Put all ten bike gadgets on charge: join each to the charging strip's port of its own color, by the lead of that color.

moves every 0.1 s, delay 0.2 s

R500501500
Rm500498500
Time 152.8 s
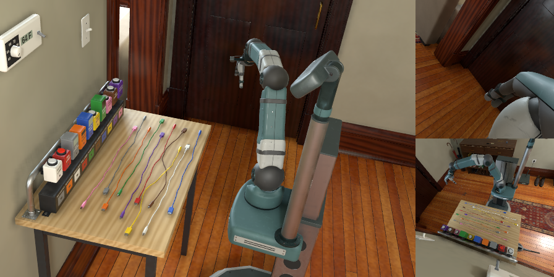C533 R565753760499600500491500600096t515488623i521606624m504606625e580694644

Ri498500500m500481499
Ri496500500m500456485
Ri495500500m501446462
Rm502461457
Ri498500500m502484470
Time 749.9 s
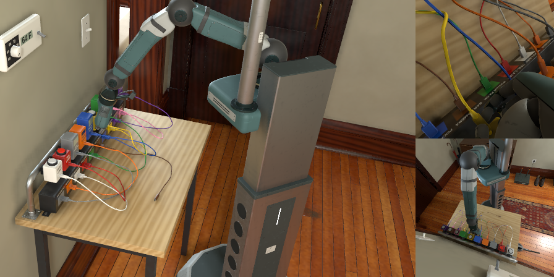C533 R426772666477576560482557420000t517536606i519556609m507545562e497645652

hold
hold
R501499493501500500500
R505499492
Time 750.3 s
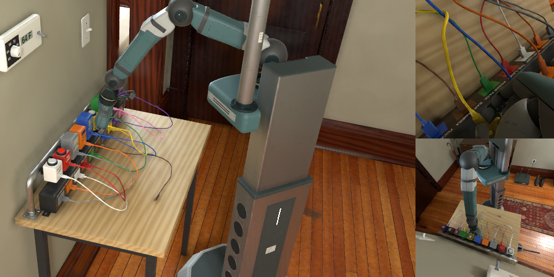C533 R426772666476576560482557420000t517536606i519557609m507545562e497645652

R508499491
R509500491t501507496i502491494
R506500492t501504498i501493496
hold
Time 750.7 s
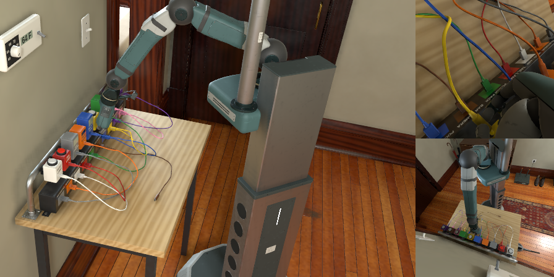C533 R427771666476576560482557420000t517536606i519556609m507545562e497643652

hold
hold
hold
hold
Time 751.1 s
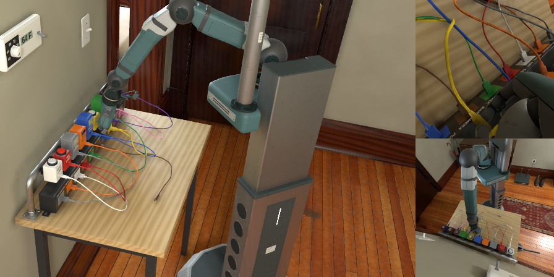C533 R428771666476576560482557420000t517536606i518556609m507545562e498643652

R501501492
hold
hold
hold
hold
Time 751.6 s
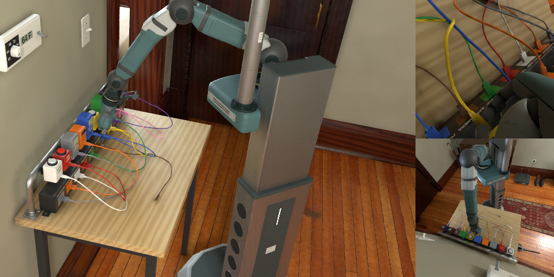C533 R429772665476576560482557420000t517536606i518556609m507545562e498643652

hold
R498504494502498500500
R495507496503495501500
R494508497503496501500
R493504497502498501500
R495501494502499500500
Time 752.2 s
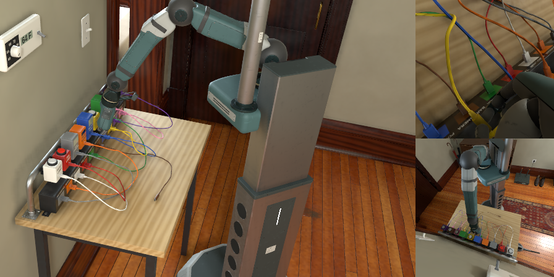C533 R427773666473575560485558420000t517536606i518556609m507545562e497644652

R496498493
R495496492t500506498i502493496
R495496492501500501500t500507497i502492495
R497498492t500508496i502491494
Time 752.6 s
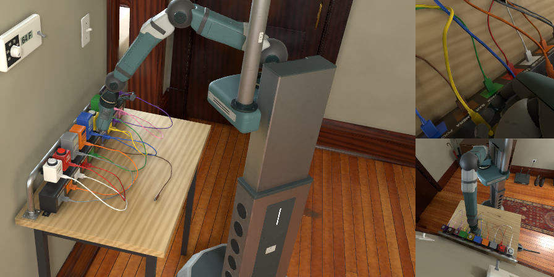C533 R425774666472575560486559420000t518535606i518556608m507545562e496646652

Rt500510495i501491494
Rt500511494i501490493
hold
hold
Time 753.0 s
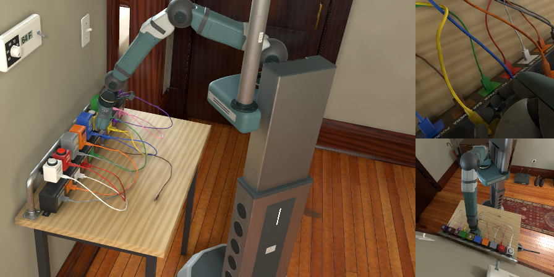C533 R424773666471575560486559420000t519535607i519555608m507545562e496646652

hold
R502499492
R505499491
R508499491
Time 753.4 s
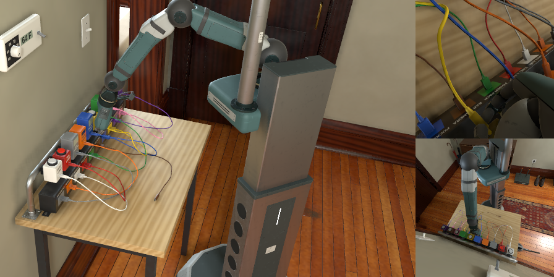C533 R424773666471575560486559420000t519535607i519555608m507545562e496646652

R508500492t499508496i501492495
R506500492t499505497i501495497
hold
R501501493
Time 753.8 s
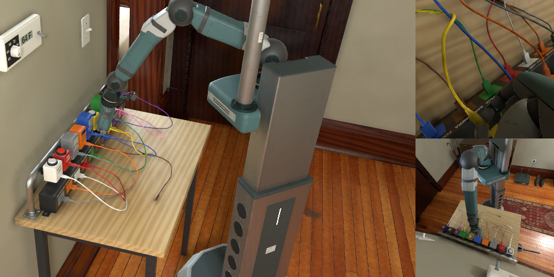C533 R427773665471575560486559420000t518535607i519555608m507545562e497644652

Rt500505498
R500501494
R497502495502499499500
R495504496
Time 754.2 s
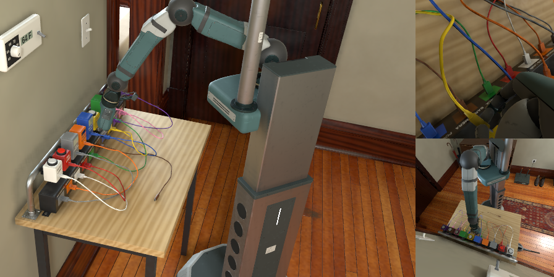C533 R427773665471575560486559420000t517535606i519556608m507545562e497644652

R493503497502499499500
R493502496
R495499494
R496497492t500506497i501494496
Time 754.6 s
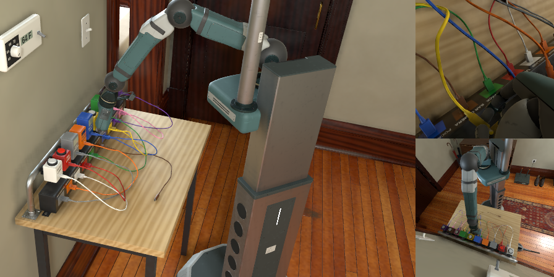C533 R425774666471575560488559420000t517535606i519556608m507545562e496646652

R496496492t500507497i501493496
R496497492t501509496i502492495
Ri502491495
Rt500511495i502490494
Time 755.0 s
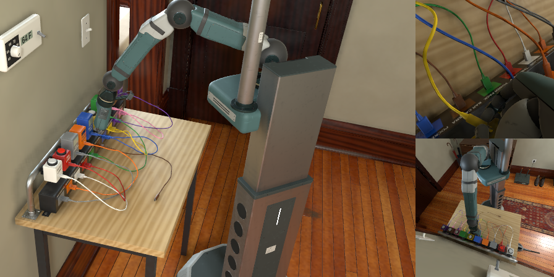C533 R423773666471575560489559420000t518535606i519555608m507545562e496647652

R498499493t500511494
hold
hold
hold
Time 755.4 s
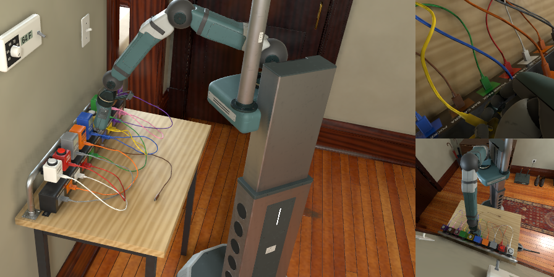C533 R423773666471575560489559420000t518536606i519555608m507545562e496647652

R501499493
R504499492501500500500
R507500491
R509501492t501509496i501491495
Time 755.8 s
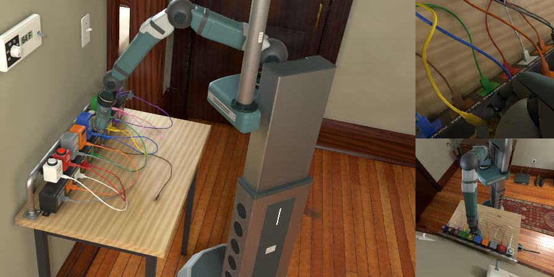C533 R424772666471575560488559420000t518536606i519556608m507545562e496646652

Rt501506497i501494496
R503500493t501505498i501495497
hold
hold
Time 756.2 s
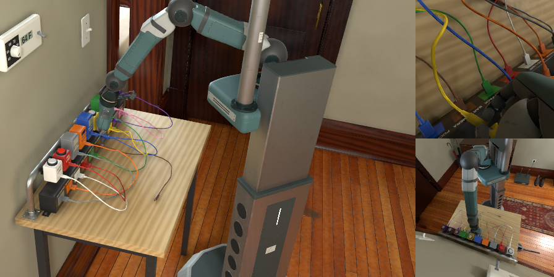C533 R426772665471575560489559420000t517536606i519556608m507545562e497645652

hold
hold
hold
R500502495501502502500
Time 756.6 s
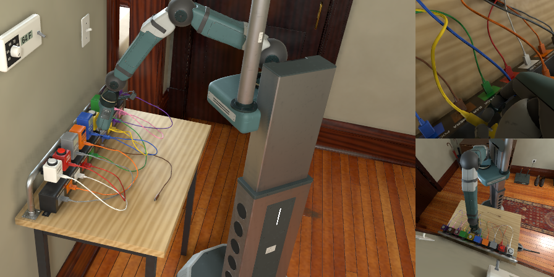C533 R426772665471575560489559420000t518536606i519556608m507545562e497645652

R500502497501504505500
R499503498500507507500
R498503498499508508500
R496503497500506505500
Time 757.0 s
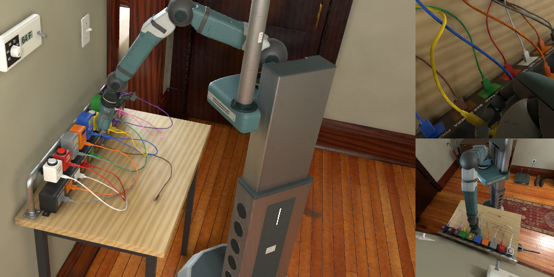C533 R426773666470574560485559420000t518536606i519556608m507545562e497645652

R495501495
R495499493501501501500
R494497492t500506497i501494496m500500501
R494496492501500501500t500507496i501493496
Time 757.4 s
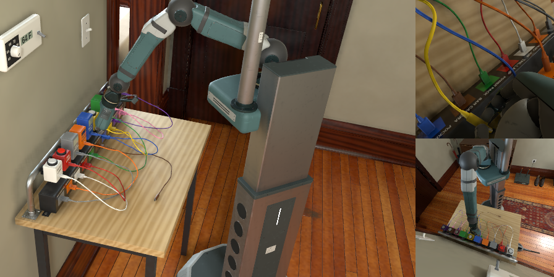C533 R424774667470573561475556421000t518536606i519556608m506545562e497645653

R494497492t501508496i502492495
R495498493t501510495i502491494
R495498493501501500500i502490494
Rt501511494
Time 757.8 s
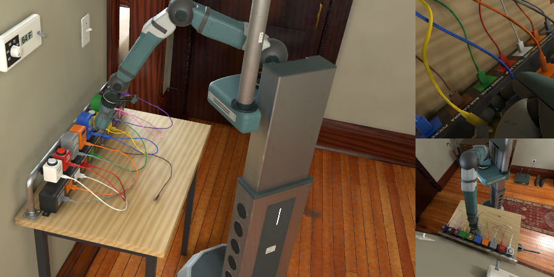C533 R424773667468573561476556421000t518536606i519556608m506545563e497645653

hold
Rt500511494
hold
hold
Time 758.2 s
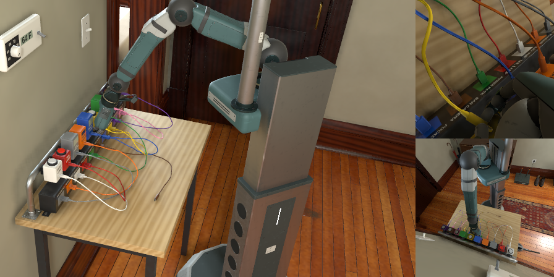C533 R424773667468573561476556421000t518536606i519556608m506545563e497645652

hold
hold
R498499493
R500499493
R504500492
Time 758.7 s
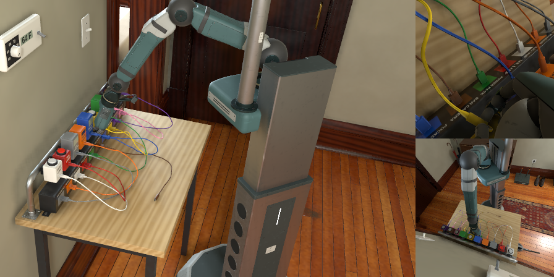C533 R424773667468573561476556421000t518536606i519556608m506545563e497645652

R507500491
R508500490t501509496i502491495
R507500490t501506497i501494496m500500499
Rt500504498i500495497
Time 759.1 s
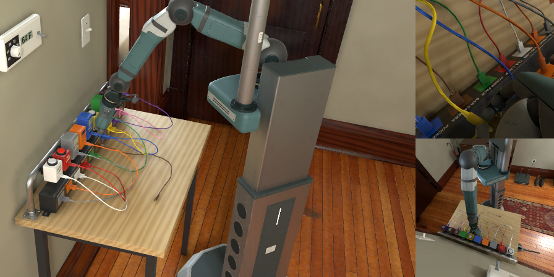C533 R425772667468573561475555421000t517536606i519556608m506545563e497644652

hold
hold
Rt501505498
R502500492
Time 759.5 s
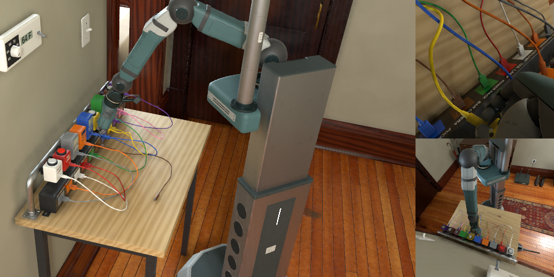C533 R426772666469573561475555420000t517536606i519556608m507545562e498643652

R507500491
R514499489
R525498488500504501500
R535497488498509502500
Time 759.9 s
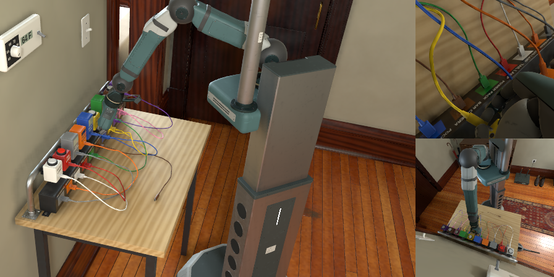C533 R427772666469573561475555420000t518536606i519556608m507545562e498642652

R544498490495516504500i501494497m500500501
R549500492492523506500t500507497i501493496
R551506495490527507500t501508496i502492496
R550511498489529507500t501509496i502491495
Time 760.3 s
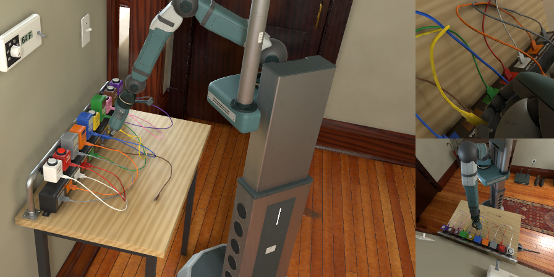C533 R441771665473575560465551421000t518536606i519556608m507545562e501635652

R548517502489529507500t501510495i502490494
R546521505489529507500t501511494i501489493
R545524505488530508500
R544524506488530508500t501510495i499491494
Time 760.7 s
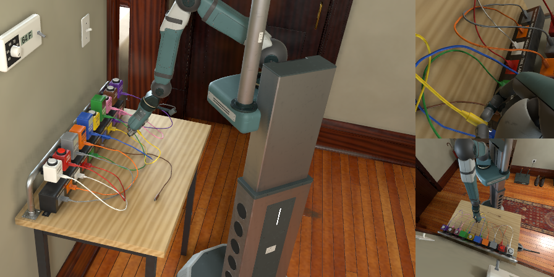C533 R462775668488583554432533435000t518536606i519556608m506545563e502633656

R543524506489529508500t502506497i494496497m500500499
R541525505489528508500t503505497i495496498
R536526503490525508500i499495497
R531527502492522507500
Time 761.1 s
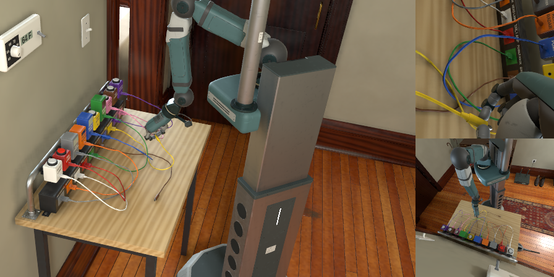C533 R481785674499591540408515464000t517536606i520555608m506545563e499643665

R524527501494518506500i501495497
R518525499495514505500
R511521498498509503500
R505517497500505501500
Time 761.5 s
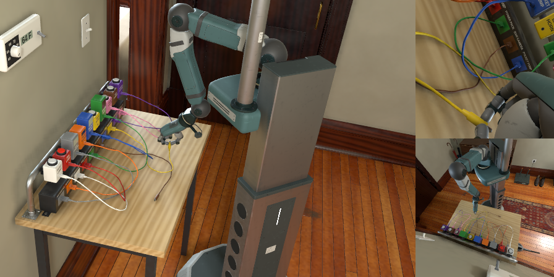C533 R494796678501596527400503494000t518536606i519556608m507545562e497660675

R502513496
R501511495
R500507494501501500500
hold
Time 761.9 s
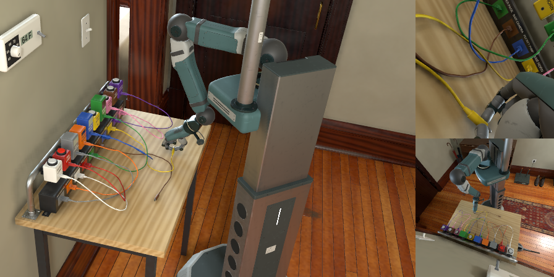C533 R498803680500597525400500503000t518535606i519556608m507545562e497669679

Rm500500501
hold
hold
Rt500503499i501497499
Rt500501500i500499500
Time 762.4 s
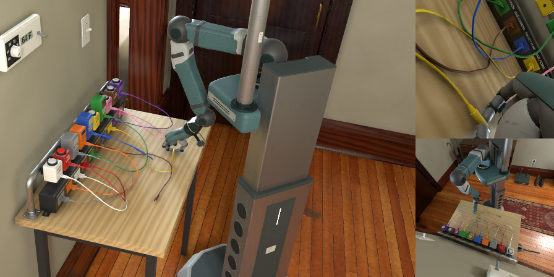C533 R498805681500597525400499504000t518535606i519556608m507545563e497671679

Rt500498500i500502500m500500499
Rt500496501i499504500
Rt500493500i499509500m500499501
Rm500499506
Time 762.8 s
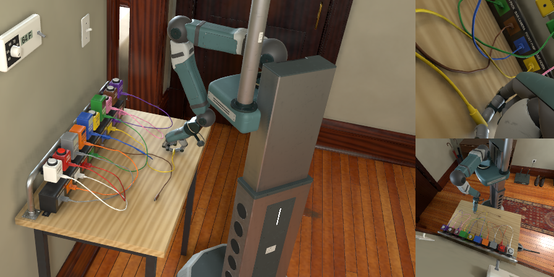C533 R498804681500597525400500503001t518534606i519557608m507545563e497671679

R498501493t500498500i500504500m500500507
Rm500500506
Rm500500506
Rt499500500
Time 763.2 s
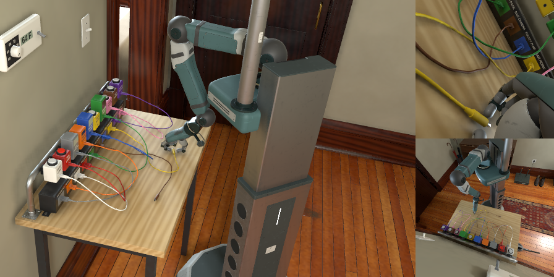C533 R498805681500597525400500503011t518528606i518565608m507544567e497671679

Ri499500499m500500503
R498501492
hold
R500500490501499500500
R501500488503496500500
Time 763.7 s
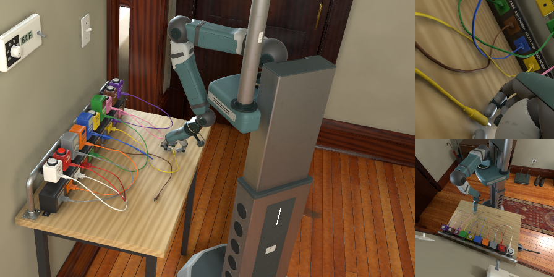C533 R498805681500597525400500504010t517529607i518565607m507544574e497671680

R500500485507491500500
R499500484509488500500
R498501484508489500500
R498502486505492500500
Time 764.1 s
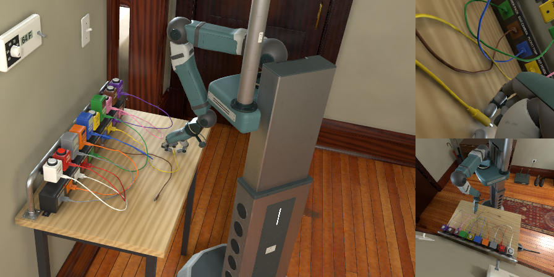C533 R499804679498596529400499497010t517529607i518565607m507544574e496672678

hold
R498501491501499500500
hold
hold
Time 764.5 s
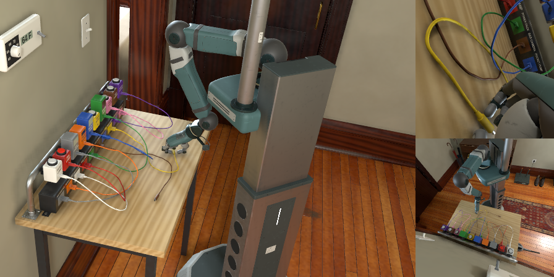C533 R499805677495593536401500485010t517529607i518565607m507544574e495674675

R497501492503498500500t500505500i500496501
R497501491505495501500
R497501491506494501500i500495500
R497501491506494501500t500502500i501495500
R497501492504496500500i501495500
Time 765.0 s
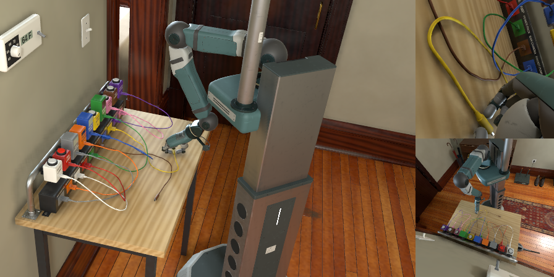C533 R498804678492592539402500481006t517532607i518562608m507544574e495675675

Rt500502500i500495500
R499501492501500500500t500501500i500499500
Rt500500498i500499499
Rt501502497i501497497m500500498
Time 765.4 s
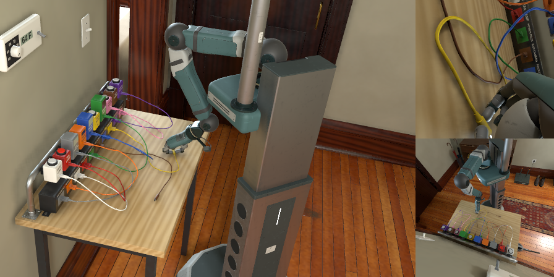C533 R498804678489590543403500476001t517534607i518557608m507544574e495676674

Rt501504497i501495497m500500497
Rt501502499i501497499m500500497
Rt500501500i500498500m500500497
Rm500500497
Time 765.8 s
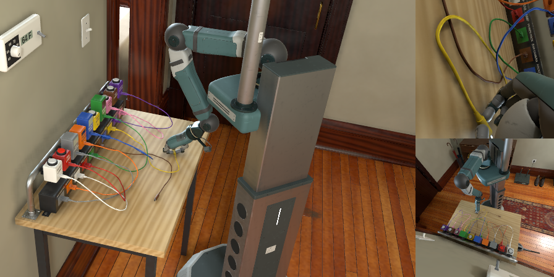C533 R498804678489590543403500475001t518534605i519557607m507544573e495676674

Rm500500497
R498500491t500502499i501497499
R497495491501499499500t500504498i501495497m500500497
R495487489502497498500t500505498m500500497
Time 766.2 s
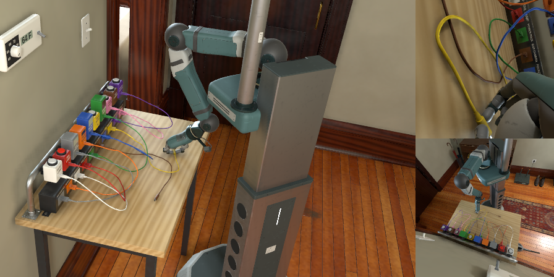C533 R498804678489590543403500475001t518534606i519556608m507544569e495676674

R488476483504491495500t500506498i501494497m500500497
R482467477506484491500m500501498
R475462473508479488500m500501498
R471461473509477487500
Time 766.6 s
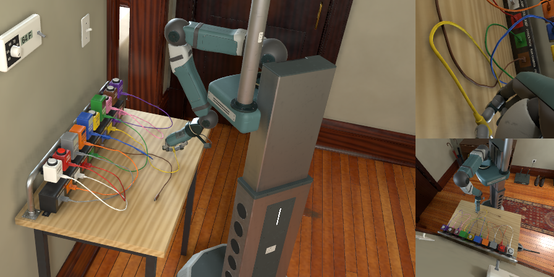C533 R496799676489589544405504470000t518535606i519556608m507544565e495669672

R466463474509477487500i501493496
R461465475509477488500t501507497i501492496
R457468477509478488500t501509496i502491495
R456472479509479488500t501510495i502490494
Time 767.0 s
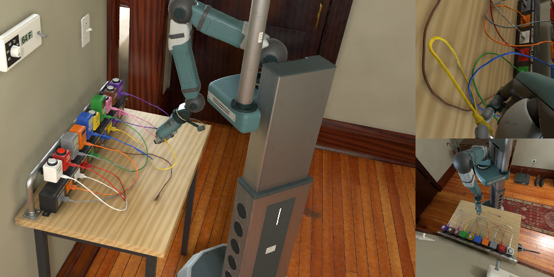C533 R485783670489585552421524443001t518535606i519556608m507545563e498643661

R455476481508480488500t501511494i502489493
R453480482508481489500t501513493i502488492
R452486485507482490500
R453493489506484491500
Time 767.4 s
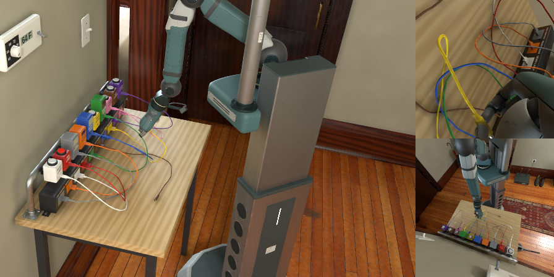C533 R467771665484580558447543426000t518535606i519556608m507545563e505628653

R454499492505486492500
R456503494505489493500
R461506496503492495500
R467507498503496497500
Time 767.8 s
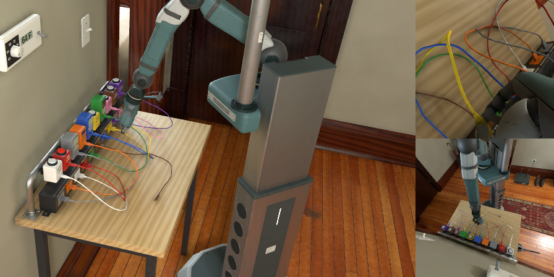C533 R447767663480578560472554421000t517535606i519556608m507545563e504630651

R475507498
R483505497
R491503496
Rt501509496i502491494
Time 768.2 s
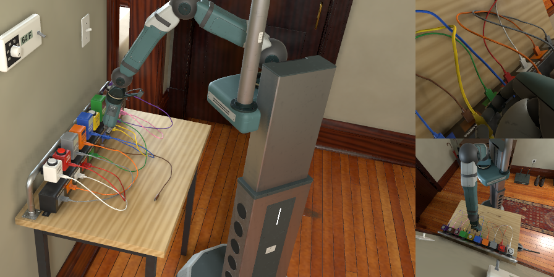C533 R433769664480577560482557420000t517535606i519556608m507545563e499639651

Rt501505498i501494496
hold
hold
R498502494
